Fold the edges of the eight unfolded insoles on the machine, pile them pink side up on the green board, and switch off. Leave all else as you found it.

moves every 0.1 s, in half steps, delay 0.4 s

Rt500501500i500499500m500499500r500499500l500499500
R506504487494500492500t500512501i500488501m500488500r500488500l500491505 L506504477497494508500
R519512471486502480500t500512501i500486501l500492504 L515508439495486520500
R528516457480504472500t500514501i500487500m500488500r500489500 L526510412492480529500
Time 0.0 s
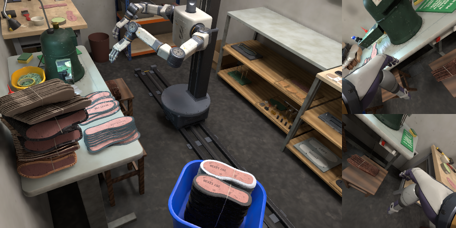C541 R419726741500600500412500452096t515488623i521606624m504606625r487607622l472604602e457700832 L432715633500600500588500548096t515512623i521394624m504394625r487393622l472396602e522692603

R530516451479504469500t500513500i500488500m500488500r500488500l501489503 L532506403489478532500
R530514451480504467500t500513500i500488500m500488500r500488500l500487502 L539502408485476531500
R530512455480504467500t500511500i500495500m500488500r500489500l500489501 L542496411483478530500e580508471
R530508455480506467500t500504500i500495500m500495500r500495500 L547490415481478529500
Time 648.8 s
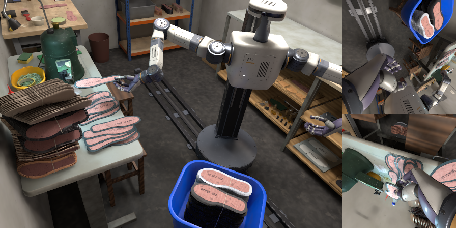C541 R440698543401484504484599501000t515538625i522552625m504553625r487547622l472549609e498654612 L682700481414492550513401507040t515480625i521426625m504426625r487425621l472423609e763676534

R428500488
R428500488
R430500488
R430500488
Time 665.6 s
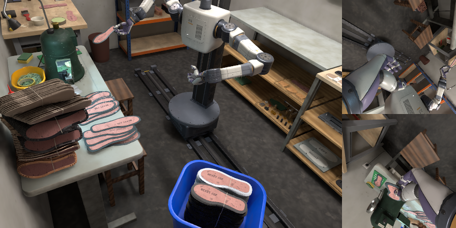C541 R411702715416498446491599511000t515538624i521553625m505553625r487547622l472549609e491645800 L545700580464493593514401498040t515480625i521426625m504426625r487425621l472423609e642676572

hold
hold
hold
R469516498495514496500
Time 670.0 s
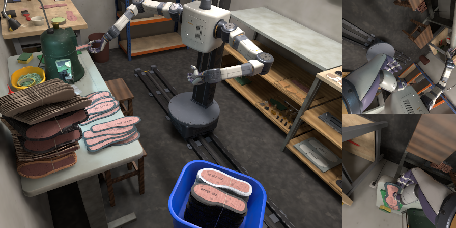C541 R365734706403511480511599502021t515529624i521565626m505565626r488565621l472568609e453671773 L545700580464493593514401498040t515480625i521426625m504426625r487425621l472423609e642676572

R484482545517480470500
R478482550514480471500
R476482551514480471500
R479484541512484477500
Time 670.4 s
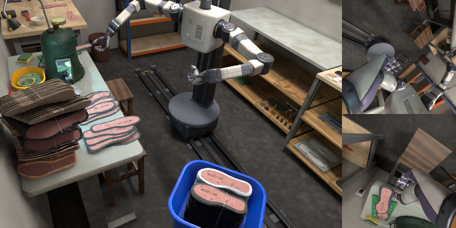C541 R372732710410532470529594516021t515529624i521565626m505565626r488565621l472568609e456668778 L545700580464492593514401498040t515480625i521426625m504426625r487425621l472423609e642676572

R488490521507490486500
hold
hold
hold
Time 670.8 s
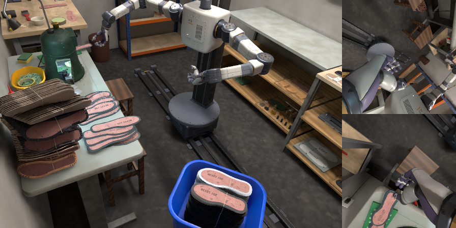C541 R369730720423553463544585530021t515529624i521565626m505565626r488565621l472568609e456668777 L545700580464493593514401498040t515480625i521426625m504426625r487425621l472423609e642676572

hold
hold
hold
hold
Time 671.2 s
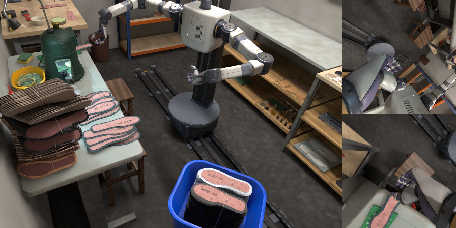C541 R368729721427556462546582533021t515529624i521565626m505565626r488565621l472568609e456668777 L545700580464493593514401498040t515480625i521426625m504426625r487425621l472423609e642676572

hold
R490502492 L524530468480488495500
R480502485 L550558437463478491500
R474500478499502502500 L569570418451472489500
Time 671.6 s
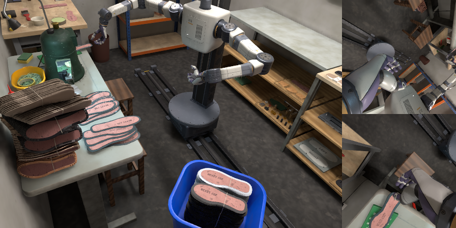C541 R368729721426556462546582533021t515529624i521565626m505565626r488565621l472568609e456668777 L545700580464493593514401498040t515480625i521426625m504426625r487425621l472423609e642676572

R474498478 L576568416449474489500
R474500478 L584560417450476487500
R472500477 L590552419450478487500
R471500475 L595544421448480484500
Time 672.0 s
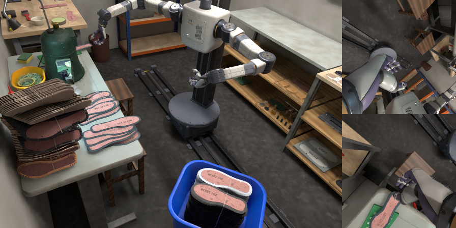C541 R365729719426556462546582533021t515529624i521565626m505565626r488565621l472568609e453669774 L550707572455508589510402514040t515480625i521426625m504426625r487425621l472423609e649674576

R469500474 L598536424450484485500
R467500474 L603528428451486483500
R467500474 L608522432452488481500
R467500472 L613512436452492479500
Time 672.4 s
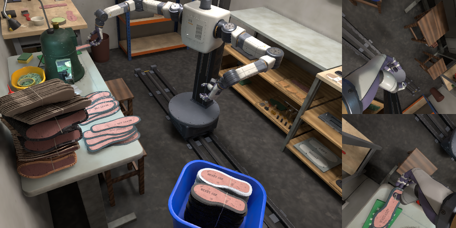C541 R360729715426556463546583533022t515529624i521565626m505565626r488565621l472568609e449672768 L567720555444541572497413548040t515480625i521426625m504426625r487425621l472423609e662670584

R469500474e480504455 L613506442452494479500e542480555
R467500472 L618498446453494477500
R467500474 L618490452454496475500
R469500474 L621482457457500472500
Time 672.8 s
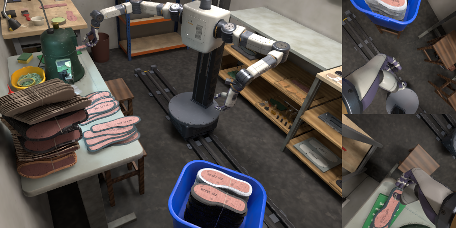C541 R353729709426556463546583533022t515529624i521565626m505565626r488565621l472568609e445675759 L588727540445569548482435574040t515480625i521426625m504426625r487425621l472423609e671664594

R469500474 L623476464455502472500
R471500475 L622468473455504470500
R478498479 L623464481457506466500e527474569
R499492496 L620456489460508463500e526476572
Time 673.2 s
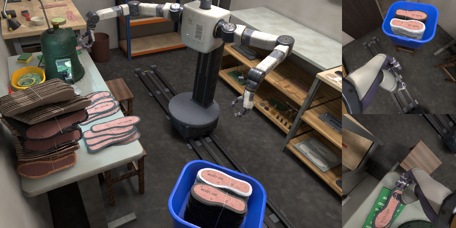C541 R347729704426556463546583533022t515529624i521565626m505565626r488565621l472568609e441676749 L613727528457588521472465589040t515480625i521426625m504426625r487425621l472423609e679659606

R526484511 L618450497463510462500e522478576
R552460522 L617442505463512460500e520476581
R567440521 L605446513467514461500e515484577
R579434517496498505500 L569464509478510473500
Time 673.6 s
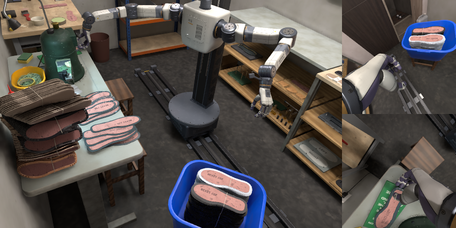C541 R342729699426556463546583533022t515529624i521565626m505565626r488565621l472568609e439676742 L638721522478597494472500596040t515480625i521426625m504426625r487425621l472423609e685654620

R590446514493496508500
R600458516487494512500
R607468514485494514500 L498500499
R612470514482494515500
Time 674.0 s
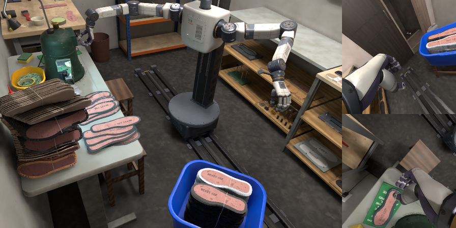C541 R352720703425555463545583532022t515529624i521565626m505565626r488565621l472568609e444672759 L661710522503596471484529594040t515480625i521426625m504426625r487425621l472423609e688650634

R612472512482492515500
R612472512482492515500
R604474511485492514500e580474568
R568484507488494509500
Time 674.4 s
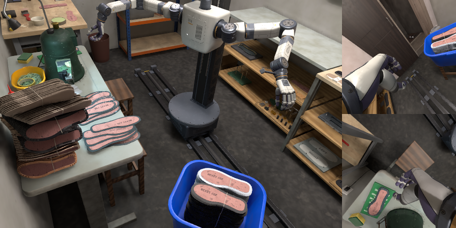C541 R372712706422545456536589527022t515529624i521565626m505565626r488565621l472568609e457666779 L662709522505595469485531594040t515480625i521426625m504426625r487425621l472423609e688650634

hold
R503500499
hold
hold
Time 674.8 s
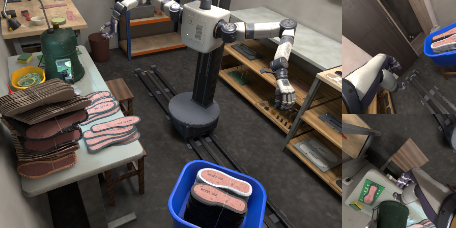C541 R393706708420532449526595518022t515529624i521565626m505565626r488565621l472568609e472661792 L662709522505595469485531594040t515480625i521426625m504426625r487425621l472423609e688650634

hold
hold
hold
hold
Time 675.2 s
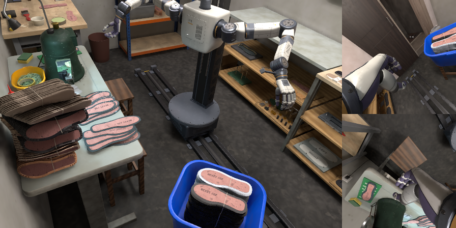C541 R394706708421530447525595517022t515529624i521565626m505565626r488565621l472568609e473661793 L662709522505595469485531594040t515480625i521426625m504426625r487425621l472423609e688650634

hold
hold
hold
hold
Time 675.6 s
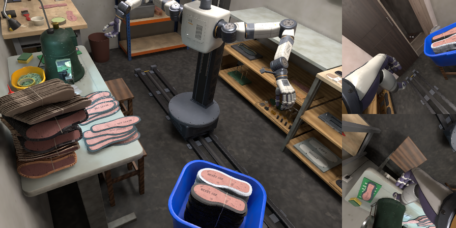C541 R395705708421530447525595517022t515529624i521565626m505565626r488565621l472568609e473661793 L662709522505595469485531594040t515480625i521426625m504426625r487425621l472423609e688650634

hold
hold
hold
hold
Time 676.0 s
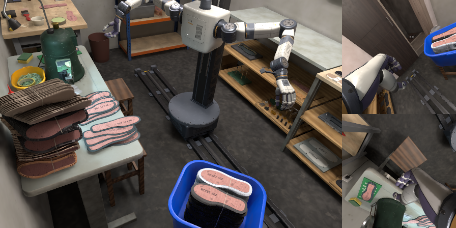C541 R395705708421530447525595517022t515529624i521565626m505565626r488565621l472568609e473661793 L662709522505595469485531594040t515480625i521426625m504426625r487425621l472423609e688650634

hold
hold
hold
hold
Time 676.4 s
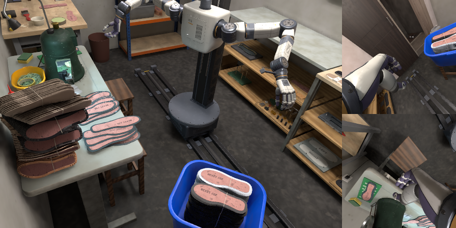C541 R395705708421530447525595517022t515529624i521565626m505565626r488565621l472568609e473661793 L662709522505595469485531594040t515480625i521426625m504426625r487425621l472423609e688650634

hold
hold
B501502495
B502505488
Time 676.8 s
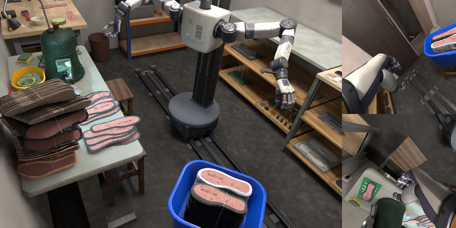C541 R395705708421530447525595517022t515529624i521565626m505565626r488565621l472568609e473661793 L662709522505595469485531594040t515480625i521426625m504426625r487425621l472423609e688650634

B502508479
R501500498 B503511471
B505514463
B506518456
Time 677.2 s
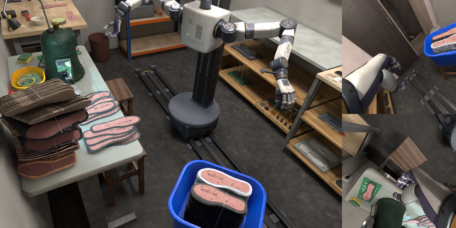C541 R395705708420530448525595517022t515529624i521565626m505565626r488565621l472568609e473661793 L662709521505595469486531594040t515480625i521426625m504426625r487425621l472423609e688650634

B506521449
B505525442
B505528435
B505531430
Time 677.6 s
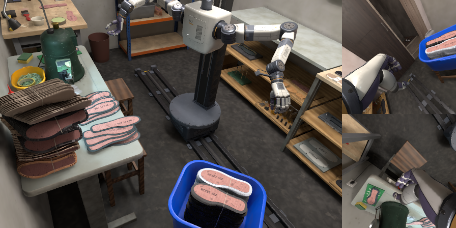C541 R398705719416530454527595514022t515529624i521565626m505565626r488565621l472568609e483661797 L649709511502595469493531595040t515480625i521426625m504426625r487425621l472423609e684650620

B503534427
B501536424
B500538420
B497540417
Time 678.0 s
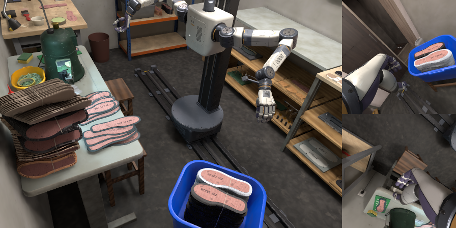C541 R412705743409530471529595509022t515529624i521565626m505565626r488565621l472568609e515661803 L618709490496595469512531594040t515480625i521426625m504426625r487425621l472423609e672650587

B494541415
B492541415
B490540416
L500500500 B487538416
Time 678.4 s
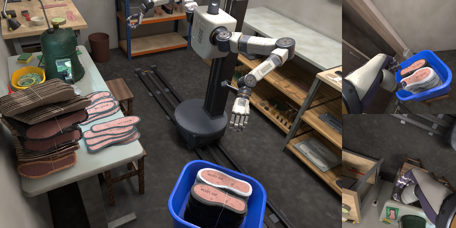C541 R437705766405530493530595502022t515529624i521565626m505565626r488565621l472568609e552661802 L580709473489595471533531589040t515480625i521426625m504426625r487425621l472423609e655650555

B485536417
B484534422
B483531425
B482527429
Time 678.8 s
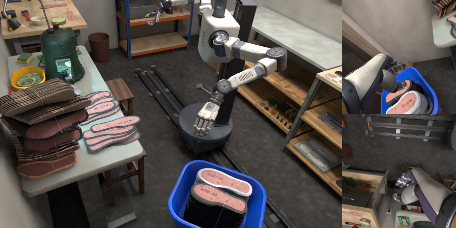C541 R475705786406530517530595495022t515529624i521565626m505565626r488565621l472568609e596661792 L539709466482595475554531578040t515480625i521426625m504426625r487425621l472423609e633650527

B482524434
B483522439
B484518445
B486514453
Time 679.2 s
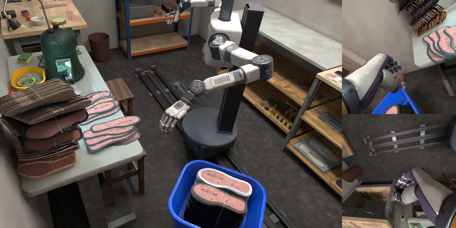C541 R516705797413530538528595488022t515529624i521565626m505565626r488565621l472568609e634661776 L505709471477595480571531564040t515480625i521426625m504426625r487425621l472423609e611650510

B488512460
B490509467
B492506475
B495504483
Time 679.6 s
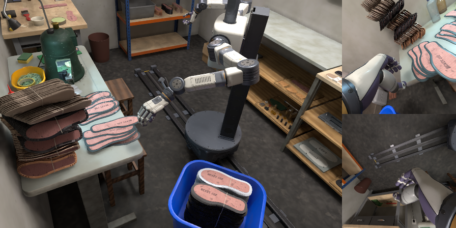C541 R546705800419530551525595484022t515529624i521565626m505565626r488565621l472568609e656661764 L485709480474595483580531552040t515480625i521426625m504426625r487425621l472423609e598650503

B498502492
hold
hold
hold
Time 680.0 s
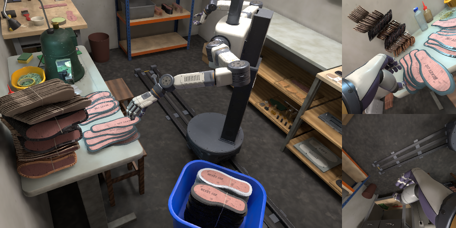C541 R566705801425530559524595481022t515529624i521565626m505565626r488565621l472568609e671661753 L473709489472595486585531543040t515480625i521426625m504426625r487425621l472423609e588650500

hold
hold
hold
hold
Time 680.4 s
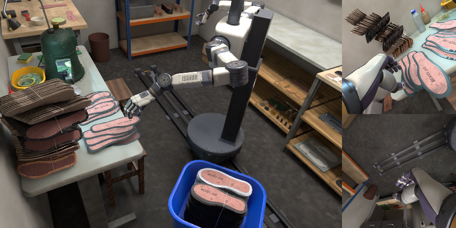C541 R569706801426530560524595481022t515529624i521565626m505565626r488565621l472568609e673661752 L471709490472595486585531542040t515480625i521426625m504426625r487425621l472423609e586650499

hold
hold
hold
hold
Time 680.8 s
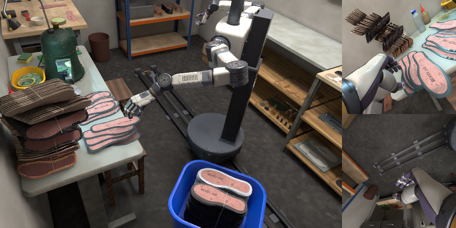C541 R569705801426530560524595481022t515529624i521565626m505565626r488565621l472568609e673661752 L472709490472595486585531542040t515480625i521426625m504426625r487425621l472423609e586650499

hold
hold
L502502505504496499500
L515514535530480500500
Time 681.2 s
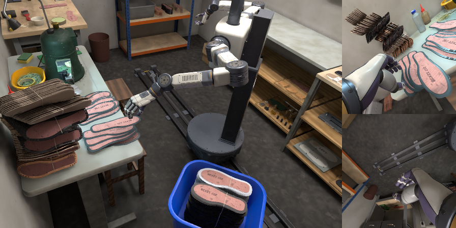C541 R569705801426530560524595481022t515529624i521565626m505565626r488565621l472568609e673661752 L472709490472595486585531542040t515480625i521426625m504426625r487425621l472423609e586650499

L529526569557460501500
L536536585570446499500
L534538584571440497500e504534495
L533540581570436495500
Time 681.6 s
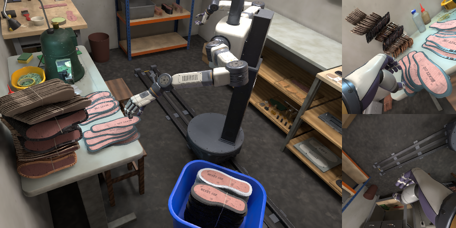C541 R569705801426530560524595481022t515529624i521565626m505565626r488565621l472568609e673661752 L472709490472595487585530543040t515480625i521426625m504426625r487425621l472423609e586650499

L534542580566432493500
L536542574558426491500
L535542569553424489500e479526495
L535544563547420487500e470524494
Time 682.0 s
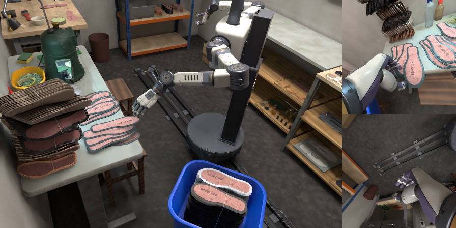C541 R569705801426530560524595481022t515529624i521565626m505565626r488565621l472568609e673661752 L479716508470593523560500580040t515480625i521426625m504426625r487425621l472423609e588657498

L536546555541416487500e468522493
L535546546532412488500e455514495
L535546540523410489500e449516495
L533542528513410494500e441512499
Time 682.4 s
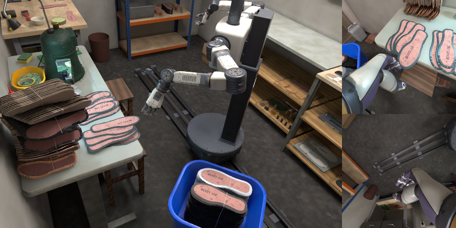C541 R569706801426530560524595481022t515529624i521565626m505565626r488565621l472568609e673661752 L485724524458582540514462592040t515480625i521426625m504426625r487425621l472423609e584662498

L528542518505406498500e432514502
L521538507496408505500e427512504
L511532498487408512500e420512506
L500524489479414524500e415508513
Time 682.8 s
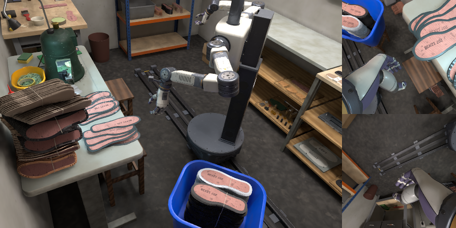C541 R569705801426530560524595481022t515529624i521565626m505565626r488565621l472568609e673660752 L492733532443578526459446573040t515480625i521426625m504426625r487425621l472423609e575664497

L487516483476416534500e411508518
L473508480473422546500e416508524
L460502480472430556500e418510529
L452496481473438565500
